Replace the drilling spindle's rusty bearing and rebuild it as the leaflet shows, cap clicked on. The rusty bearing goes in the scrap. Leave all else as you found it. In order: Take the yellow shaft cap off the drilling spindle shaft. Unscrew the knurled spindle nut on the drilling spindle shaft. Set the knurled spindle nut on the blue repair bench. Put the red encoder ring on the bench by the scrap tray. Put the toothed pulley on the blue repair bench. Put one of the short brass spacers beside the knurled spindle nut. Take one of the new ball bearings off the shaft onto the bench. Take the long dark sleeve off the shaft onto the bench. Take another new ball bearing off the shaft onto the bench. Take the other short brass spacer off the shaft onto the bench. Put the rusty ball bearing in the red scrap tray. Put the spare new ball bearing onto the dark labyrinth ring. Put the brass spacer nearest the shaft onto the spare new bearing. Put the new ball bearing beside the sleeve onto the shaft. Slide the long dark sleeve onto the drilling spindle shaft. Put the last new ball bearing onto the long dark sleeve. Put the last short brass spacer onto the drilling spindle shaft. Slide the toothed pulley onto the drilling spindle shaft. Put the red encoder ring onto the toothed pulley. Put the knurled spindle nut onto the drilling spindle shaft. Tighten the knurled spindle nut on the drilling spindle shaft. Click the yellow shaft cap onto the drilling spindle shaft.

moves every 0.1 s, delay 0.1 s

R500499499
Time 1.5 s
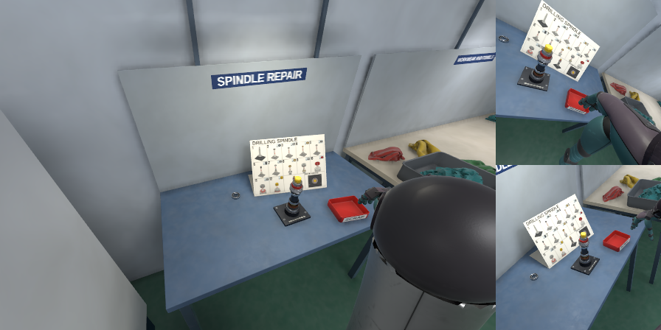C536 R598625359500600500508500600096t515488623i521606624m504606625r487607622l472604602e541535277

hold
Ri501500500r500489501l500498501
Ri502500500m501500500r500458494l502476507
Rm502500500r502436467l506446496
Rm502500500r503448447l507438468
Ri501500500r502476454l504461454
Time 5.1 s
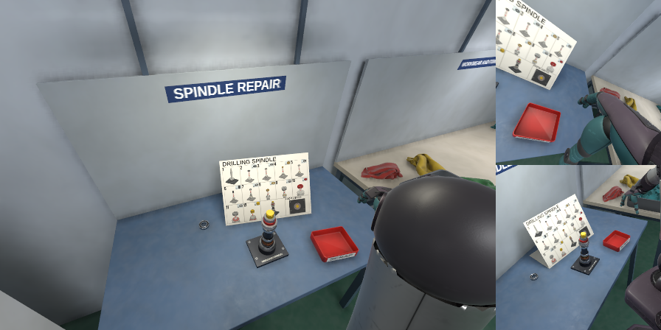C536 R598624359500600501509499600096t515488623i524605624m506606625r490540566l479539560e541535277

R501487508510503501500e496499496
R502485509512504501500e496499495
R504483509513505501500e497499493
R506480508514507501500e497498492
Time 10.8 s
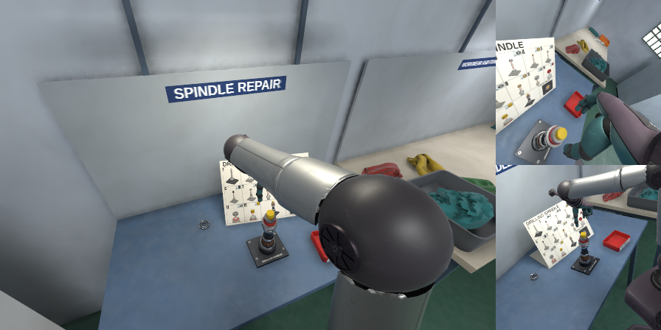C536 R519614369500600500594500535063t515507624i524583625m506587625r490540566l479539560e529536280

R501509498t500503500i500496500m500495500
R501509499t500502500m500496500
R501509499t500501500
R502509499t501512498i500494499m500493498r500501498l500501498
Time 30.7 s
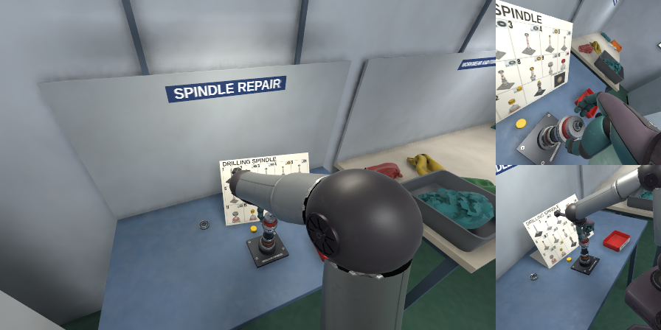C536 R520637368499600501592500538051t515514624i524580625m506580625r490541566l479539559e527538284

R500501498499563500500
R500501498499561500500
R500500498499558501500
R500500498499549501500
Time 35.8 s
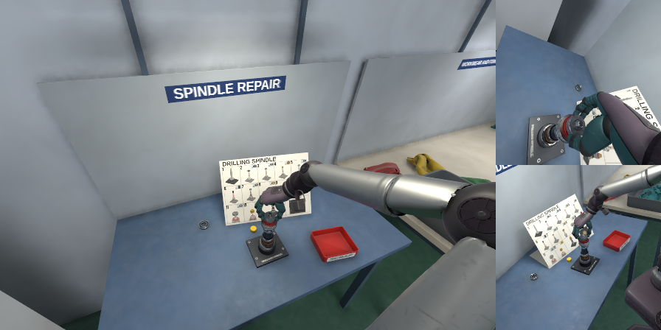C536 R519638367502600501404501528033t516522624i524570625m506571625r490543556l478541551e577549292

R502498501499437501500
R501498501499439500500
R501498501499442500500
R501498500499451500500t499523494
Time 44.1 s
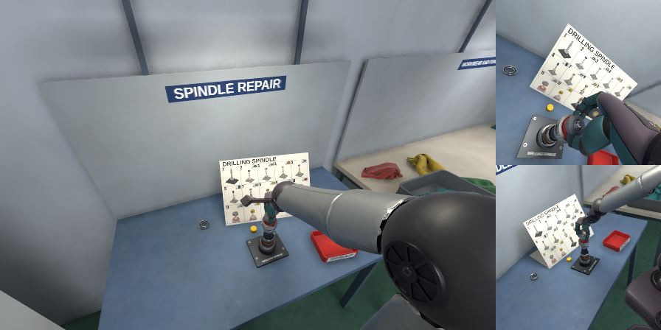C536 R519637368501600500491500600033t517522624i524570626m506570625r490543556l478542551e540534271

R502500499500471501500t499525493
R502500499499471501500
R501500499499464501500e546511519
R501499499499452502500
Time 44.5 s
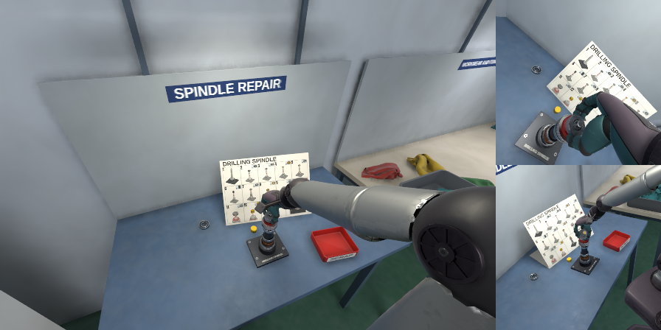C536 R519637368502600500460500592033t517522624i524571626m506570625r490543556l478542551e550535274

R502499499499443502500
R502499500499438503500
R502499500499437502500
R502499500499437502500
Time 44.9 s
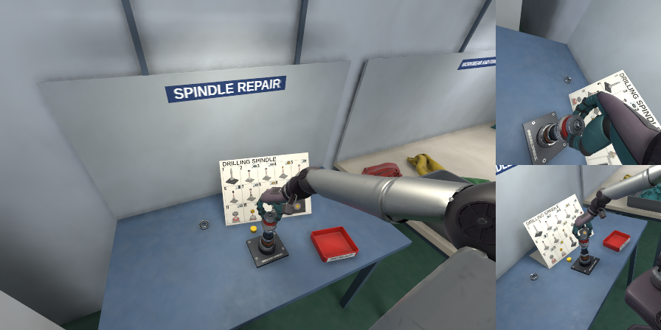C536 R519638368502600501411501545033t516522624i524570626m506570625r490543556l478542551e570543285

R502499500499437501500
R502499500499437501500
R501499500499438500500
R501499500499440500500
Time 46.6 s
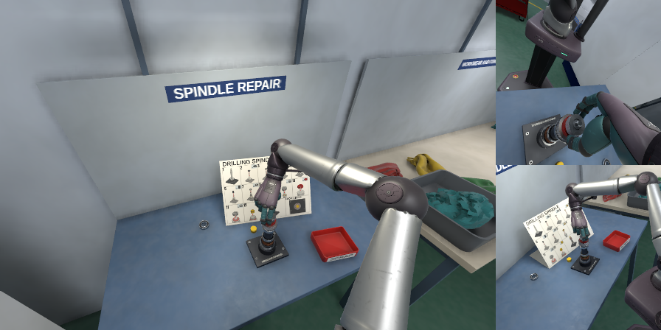C536 R519637368500600501456501410039t516519624i524574626m507574626r490543556l478542551e572570320

R501499498499513500500t499496500i500505500m500505499r500498506l501497504
R501499498500527500500i500501500r500499504l501499505
R501499499500542500500i500499500m500499500r500500503
R501499499500553501500r500500502l500500503
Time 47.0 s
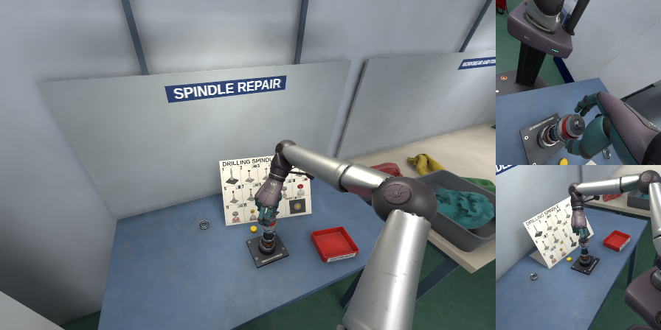C536 R519637367501600500439500421053t515513624i524581626m506581625r490540562l479539556e574568317

R500499499500559501500r500500502
R501499499501562501500r500500502l500500502
R501499499501563500500r500500502
R501499499500564500500r500500502
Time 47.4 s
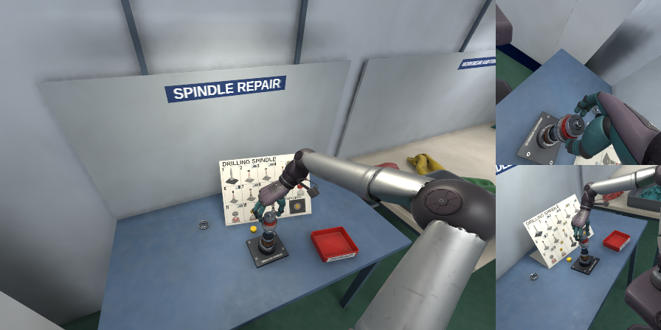C536 R519637368500600500402500481052t515513624i524580625m506580625r490540564l478539559e579558303

R500499499500564501500
R500499499501563501500
R501500499501560500500
R501500499501557499500
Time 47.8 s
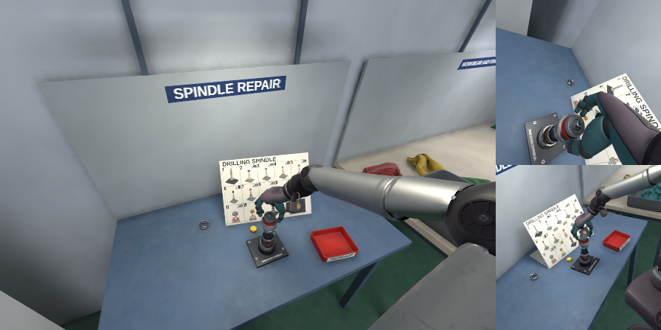C536 R519637368500600499417501556052t515513624i524580625m506580625r490540566l478539559e570543285

R501499499501549500500
R500498499501540500500
R500498499501533500500
R500498499501529500500
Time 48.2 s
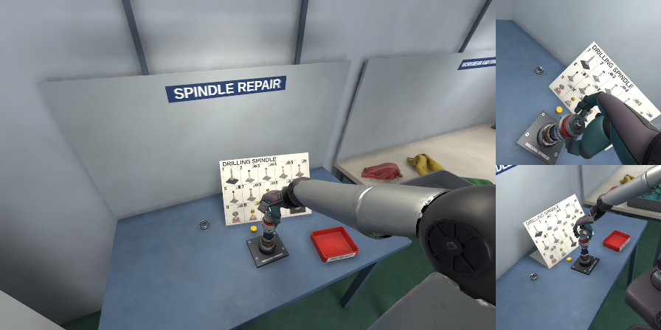C536 R520638368500600499462501592052t515513624i524580625m506580625r490540566l478540559e551535274

R500498499501528500500
R500498499501529500500
R500498499501529500500
R500498499500530500500
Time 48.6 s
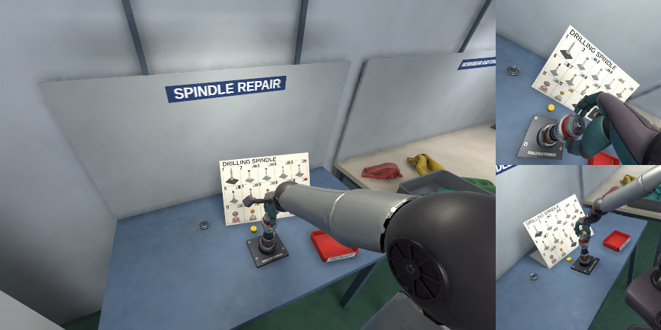C536 R519638368500600500496500600052t515513624i524580625m506580625r490540566l478540559e540534271

R501499500500531499500
R501499500500539499500
R501499500501549499500
R501499500501557500500
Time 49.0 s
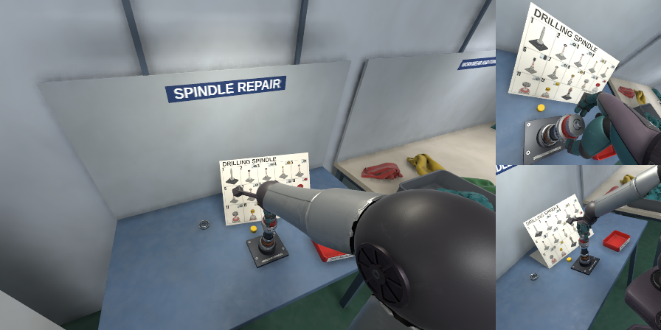C536 R519638368500600499538501592052t515513624i524580625m506580625r490540566l478540559e534534272

R501499500501561500500
R500500499500562500500
R500500498499563500500
R500500498499563500500
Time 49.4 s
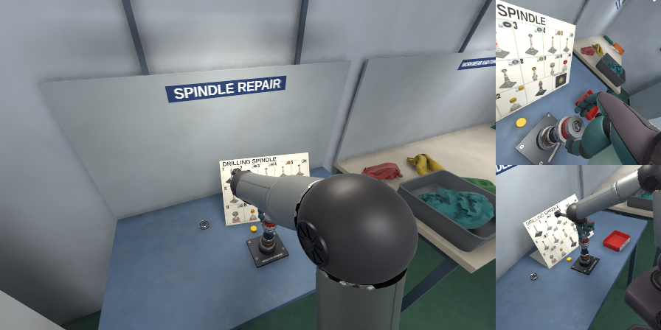C536 R520637368500600501586500550052t515513624i524580625m506580625r490540566l478540559e525538282

R500500498499563500500
R500501498499562500500
R500501498499559501500
R500501498499551501500
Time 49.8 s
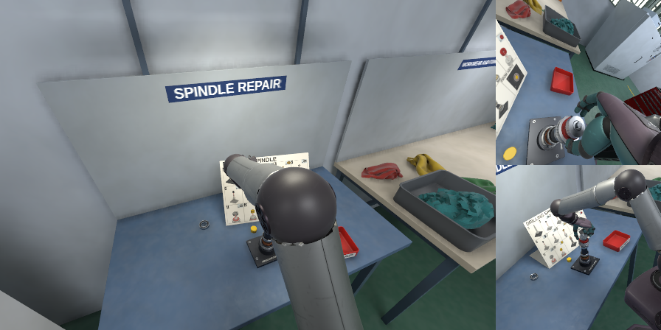C536 R520637368501600501594499466052t515513624i524580625m506580625r490540566l478540559e515546296

R500500498499542502500e501518527
R500500499499527502500
R501500499
R500500499499504501500
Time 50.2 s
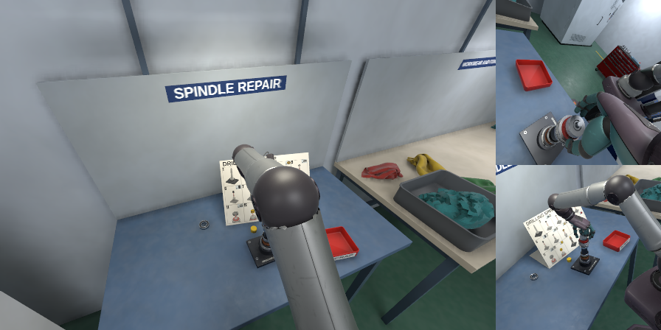C536 R520637368500600500569500428052t515513624i524580625m506580625r490540566l478540559e514553305

hold
hold
R501501499t500504500i500497500m500497500
R502501499501501501500t500505500i500495500m500495500
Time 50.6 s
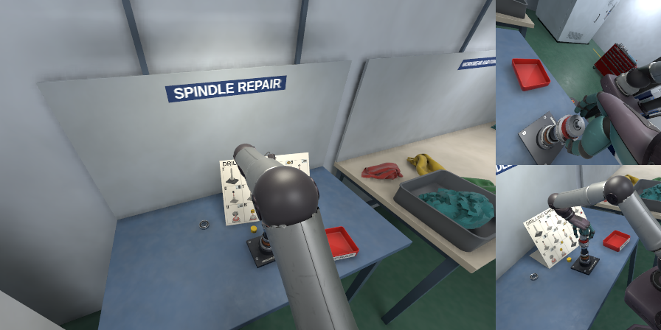C536 R519637368500600499568499426052t515513624i524580625m506580625r490540566l478540559e514553306

Rt500505500
Rt500504500i500495500m500495500
Rt500504500i500495500m500495500
Rt500504500
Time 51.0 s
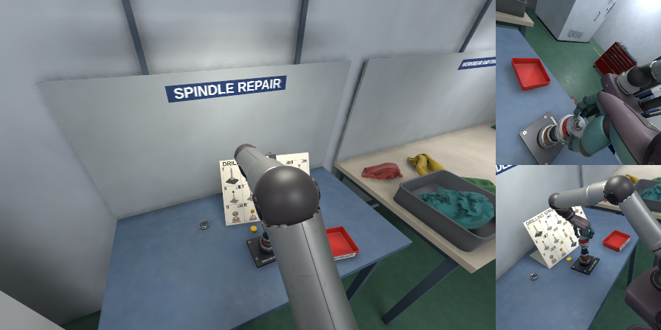C536 R520637368499600500567501426040t515519624i524574625m506574625r490540566l478540559e514553306

Rt500504500i500496500m500499500
Rt500499500i500495500m500501500
Rt500505499i500498499m500497499
Rt501515497i499494499m500492498r500500498l501500498
Rt501520495i499493498m500491497r500500497
R500499498500498500500i499492499m500492498l501500497
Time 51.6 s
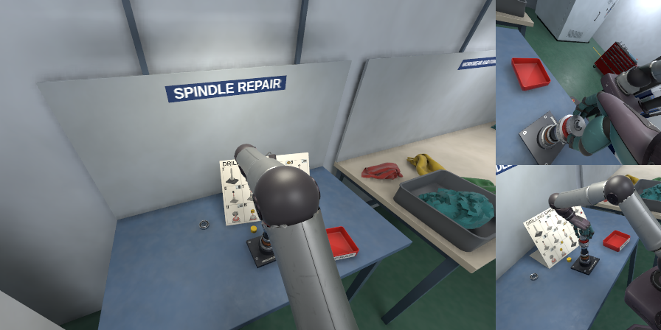C536 R520637368499600500567501426034t515522624i524571625m506572625r490540565l479540558e514553306

R501499498500487500500i499491498m500491498r500500497
R501499498500474500500t501518496i499490498m500490498r500500497l500500498
R501499498500458500500t501520495m500490497l500500498
R501499499500447500500t501523494i498489497m500489496r500500497l500500498
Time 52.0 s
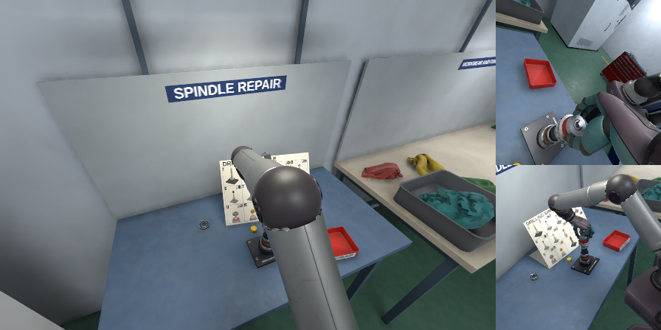C536 R520637367499600500580500441033t516522624i524570625m506571625r490540561l479540556e514552303

R501499499500440500500t501526493i498488497m500488496l500501498
R501499499501437500500r500501497l500501498
R501499499501436500500l500501498
R501499499501436500500t500526492l500501498
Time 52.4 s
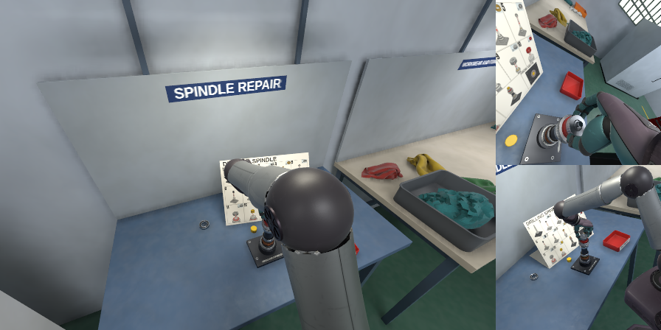C536 R520637368499600499600501499033t516522624i523570625m506571625r490540559l479540553e518543292

R501499498500436500500
R501499498501437500500r500501499l500501499
R502499498501441500500
R502499498501446500500
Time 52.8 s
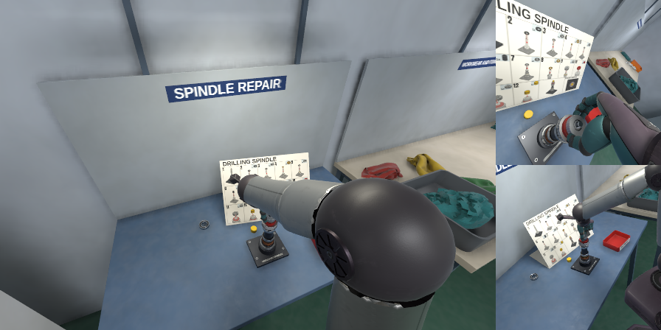C536 R519637368499600499571501571033t516522624i524570625m506571625r490541557l478542552e528536278

R502499498501453500500r499501499
R502499498501461500500
R502499499501467500500
R502499499500471500500
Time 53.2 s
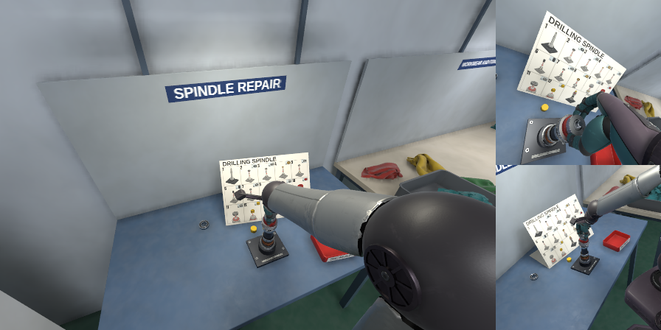C536 R519637368500600499518501598033t516523624i524570625m506571625r490542556l478542551e536534271

R502499499500472500500t499525493r500501500
R503499499500472501500
R503499499500471501500
R503499499500471501500
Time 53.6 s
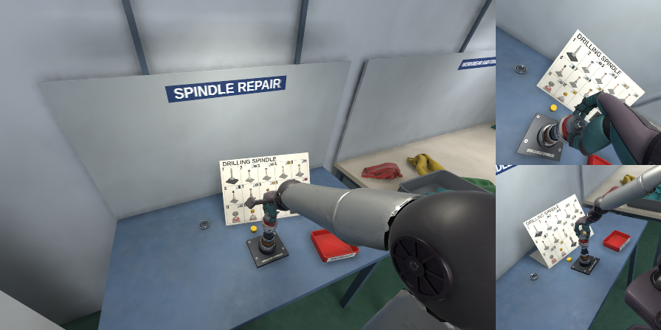C536 R519637368501600499478501598033t516523624i524570625m506571625r490543556l478542551e542534271

R502499500501470501500e534505513
R502499500500464501500
R502499500500454501500
R502499500500444501500
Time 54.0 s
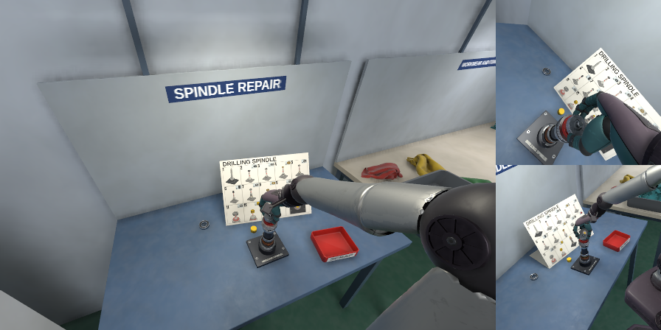C536 R519638368501600499447501585033t516523624i524570625m506571625r490543556l478542551e552535276

R502498500500439502500
R502498500500437502500
R502498500500437501500
R502498500500437501500
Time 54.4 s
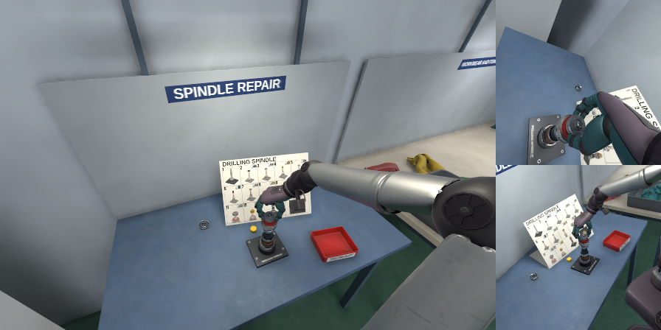C536 R519638367501600500402501519033t516522624i524570625m506571625r490543556l478542551e570545289

R502499500500437500500
R502499500500437500500
R501499500500439500500
R501499500499445500500
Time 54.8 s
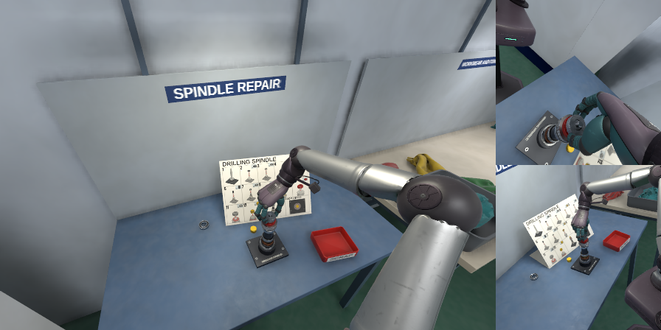C536 R519638367500600501412501453033t516523624i524570625m506572625r490543556l478542551e575558307

R501499500499455500500
R501499500499469500500t499525493
R501498500500483500500
hold
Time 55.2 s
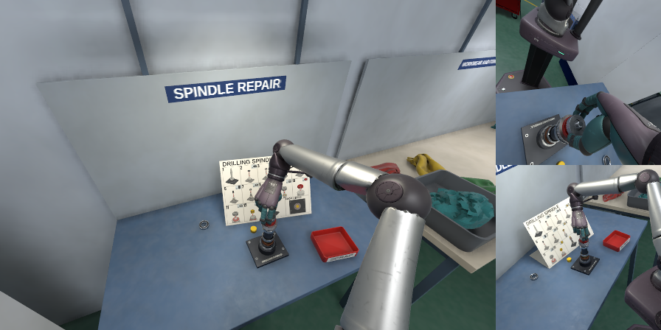C536 R519637367500600500454500411033t515523624i524570625m506572625r490543556l478542551e570567318

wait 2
R500499500t499519495i499490498m500490497
R500499500500501500500t500506499i500497499m500497499
Rt500499500i500501500m500501500
Rt500497500i500503500m500503500
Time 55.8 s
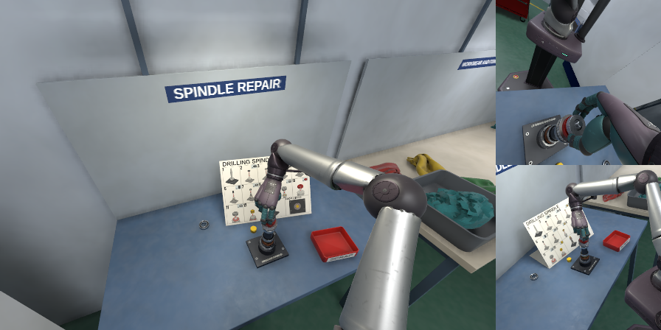C536 R519637367500600500457500410034t515522624i524571625m506573625r490543556l478542551e569567319

Rt500495500i499505500m500505500
R500499499500503500500t500491500i499509500m500509500r500499502l501498502
R501499498500513500500t500493500m500506500r500498506l500499503
R501499498500527500500t500496500i500504500m500502500r500499504l501498505
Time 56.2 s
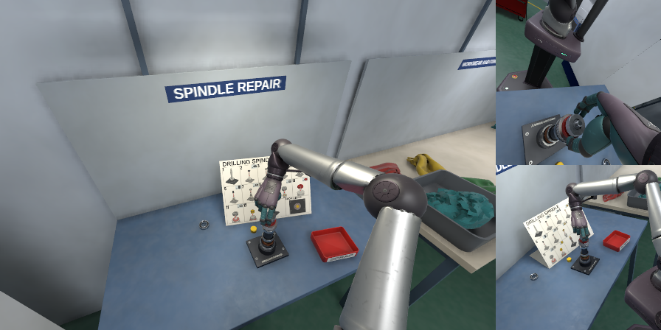C536 R519637368500600500455500411048t515515625i523578626m506580626r490542557l478541552e570567319

R501499498500542500500r500499503l500499503
R501499499500553500500i500499500r500500502
R501499499500559500500l500500502
R501499499500562500500r500500502
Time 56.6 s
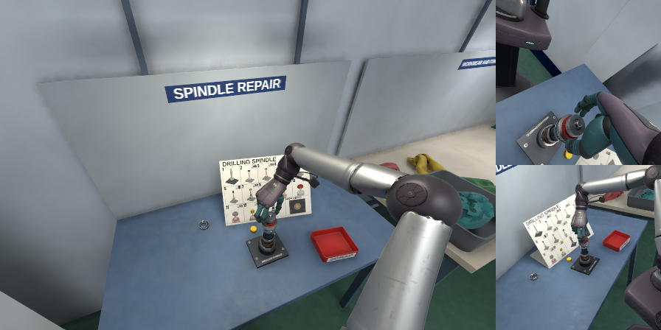C536 R519637367501600500416501446052t515513624i523580626m506580626r490541562l478540556e574561311

R501499499500563500500r500500502
R501499499501563501500r500500502l500500502
R501499499501563500500r500500502
R501500499501563500500l501500501
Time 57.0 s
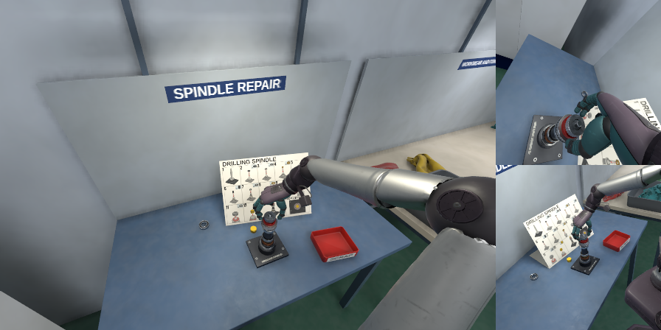C536 R519637368501600499402501520052t515513624i523580626m506580626r490541564l478540558e573548293

R501500499501561500500l501500501
R501500499501558500500r500499501
R501499499501549500500
R500498499501540500500
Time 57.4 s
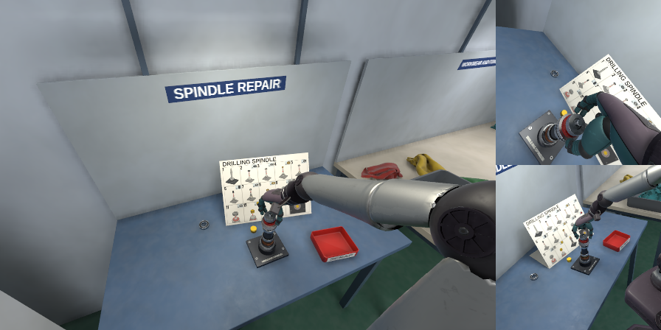C536 R520638368501600498441502581052t515513624i523580626m506580626r490540566l479540559e558537278

R500498499501532500500
R500498499501529500500
R500498499501528499500
R500499499500529500500
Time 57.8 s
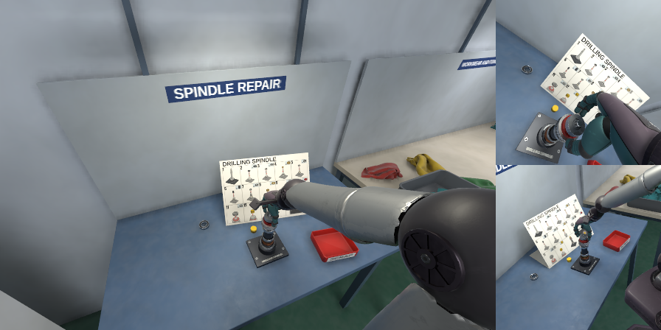C536 R520638368500600499479501598052t515513624i523580626m506580626r490540566l479540560e544534272

R500498499500529500500
R501499499500530500500
R501498500501532499500
R501499500501540499500
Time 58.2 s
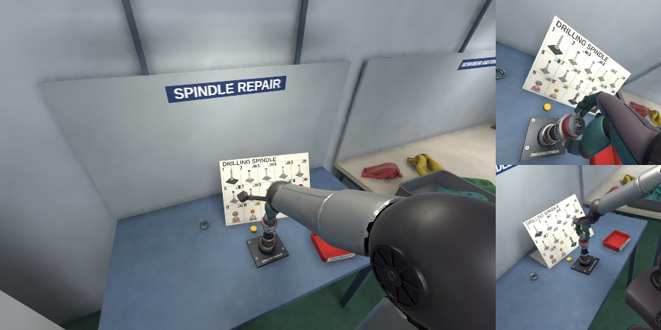C536 R519637367499600498515502599052t515513624i523580626m506580626r490540566l479540560e537534270

R501499500501548499500
R501499500501556499500
R501499500500561500500
R501500499500563500500
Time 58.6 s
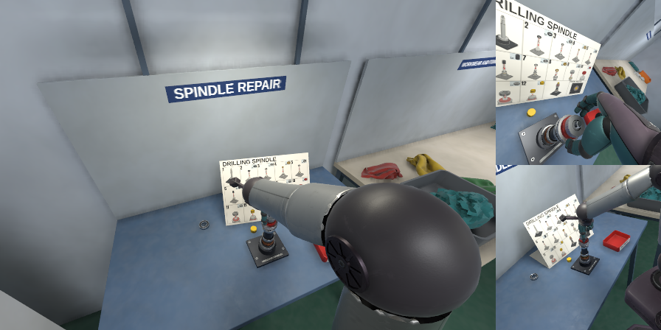C536 R520637368500600500568500573052t515513624i523580626m506580626r490540566l479540560e529535275

R500500498500563500500
R500501498499563500500
R500501498499563500500
R500501498499562501500
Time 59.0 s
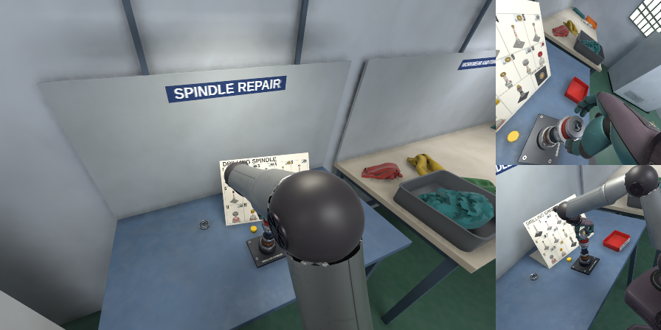C536 R520637368500600501599500514052t515513624i523580626m506580626r490540566l479540560e518542288

R500500498499559501500e490526540
R500500498499551501500
R501500498499542501500
R500501498499527501500
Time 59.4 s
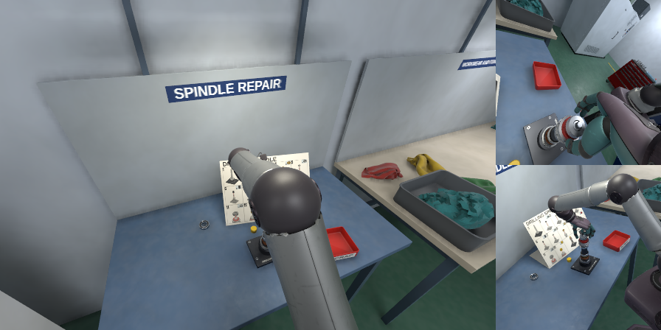C536 R520637368501600501580500439052t515513624i523580626m506580626r490540566l479540560e513550301

hold
hold
R501500499500501501500
hold
